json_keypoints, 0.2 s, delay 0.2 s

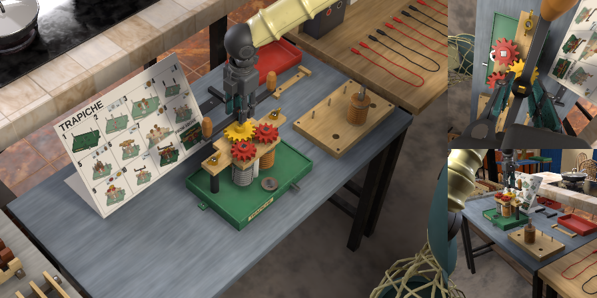R 714 175 235, 0 0 -100, 99 -14 0, 38. Base. Camera 43 1128 1407, 40 -52 -75, -80 -61 0
{"arm": {"points": [713.5, 174.5, 354.7, 685.4, 178.7, 234.6, 742.4, 170.6, 234.8]}, "base": [0.0, 0.0, 0.000]}

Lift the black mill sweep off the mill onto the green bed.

{"arm": {"points": [680.6, 219.1, 371.3, 671.0, 220.7, 251.2, 691.1, 217.9, 251.3]}, "base": [0.2, 0.0, 0.000]}
